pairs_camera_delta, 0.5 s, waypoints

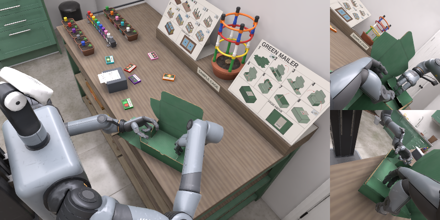R 98 197 1106, 11 70 71, -84 -32 44, 56, tips 17 11 123, 27 84 124, 6 84 125, -13 40 67. L -64 102 1157, 74 53 -42, -67 63 -38, 49, tips 20 -15 124, 27 -81 125, 6 -80 124, -13 -41 64. Base. Camera 1819, 2 -66 -75

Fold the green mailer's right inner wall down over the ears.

R: position x=+8 y=+5 z=+3 rotation rx=+2.0 ry=+1.8 rz=-1.3 grip=-6 thumb thumb_x=+0 thumb_y=+5 thumb_z=+0 index index_x=-1 index_y=-6 index_z=+0 middle middle_x=+0 middle_y=+0 middle_z=+0 ring ring_x=+0 ring_y=+0 ring_z=+0 | L: position x=+1 y=+5 z=+6 rotation rx=-0.9 ry=-0.3 rz=+0.3 grip=+3 thumb thumb_x=-2 thumb_y=+2 thumb_z=+0 index index_x=+0 index_y=+0 index_z=+0 middle middle_x=+0 middle_y=-2 middle_z=+0 ring ring_x=+0 ring_y=+0 ring_z=+1 | base forward=+0 left=+0 turn_left=+0.0
